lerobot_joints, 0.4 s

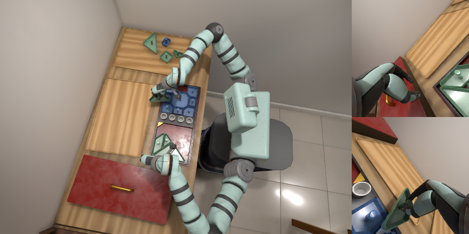R joints 141 65 -96 109 108 -77 87, 588 -85 101, 0 -1 -100, 97 22 0, 3, tips 13 28 104, 13 48 105, 6 38 54. L joints 133 93 -85 118 114 -91 84, 557 250 127, 0 0 -100, -100 0 0, 14, tips 12 -21 105, 13 -58 105, 5 -37 62. Torso joints 74. Base. Camera 452 301 978, 3 -31 -95, -98 -18 3
{"right_j1.pos": 141.1, "right_j2.pos": 65.4, "right_j3.pos": -96.1, "right_j4.pos": 109.5, "right_j5.pos": 107.7, "right_j6.pos": -76.7, "right_j7.pos": 86.5, "right_grip.pos": 3, "right_thumb_x.pos": 12.9, "right_thumb_y.pos": 27.9, "right_thumb_z.pos": 104.2, "right_index_x.pos": 13.3, "right_index_y.pos": 48.5, "right_index_z.pos": 105.3, "right_middle_x.pos": 5.8, "right_middle_y.pos": 37.7, "right_middle_z.pos": 54.1, "left_j1.pos": 133.4, "left_j2.pos": 92.6, "left_j3.pos": -84.5, "left_j4.pos": 118.5, "left_j5.pos": 114.1, "left_j6.pos": -90.8, "left_j7.pos": 84.0, "left_grip.pos": 17, "left_thumb_x.pos": 12.4, "left_thumb_y.pos": -20.9, "left_thumb_z.pos": 104.6, "left_index_x.pos": 13.0, "left_index_y.pos": -58.2, "left_index_z.pos": 105.0, "left_middle_x.pos": 5.0, "left_middle_y.pos": -36.7, "left_middle_z.pos": 61.9, "t1.pos": 73.5, "forward.pos": 0.0, "left.pos": 0.0, "turn_left.pos": 0.0}

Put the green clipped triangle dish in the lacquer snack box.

{"right_j1.pos": 139.6, "right_j2.pos": 55.3, "right_j3.pos": -90.5, "right_j4.pos": 107.3, "right_j5.pos": 108.3, "right_j6.pos": -70.2, "right_j7.pos": 76.4, "right_grip.pos": 0, "right_thumb_x.pos": 12.8, "right_thumb_y.pos": 34.7, "right_thumb_z.pos": 102.4, "right_index_x.pos": 14.2, "right_index_y.pos": 41.6, "right_index_z.pos": 102.8, "right_middle_x.pos": 5.8, "right_middle_y.pos": 37.7, "right_middle_z.pos": 54.0, "left_j1.pos": 133.3, "left_j2.pos": 92.7, "left_j3.pos": -84.5, "left_j4.pos": 118.5, "left_j5.pos": 114.0, "left_j6.pos": -90.7, "left_j7.pos": 83.9, "left_grip.pos": 17, "left_thumb_x.pos": 12.6, "left_thumb_y.pos": -21.1, "left_thumb_z.pos": 104.6, "left_index_x.pos": 12.9, "left_index_y.pos": -58.0, "left_index_z.pos": 105.0, "left_middle_x.pos": 4.8, "left_middle_y.pos": -36.8, "left_middle_z.pos": 61.9, "t1.pos": 73.9, "forward.pos": 0.0, "left.pos": 0.0, "turn_left.pos": 0.0}
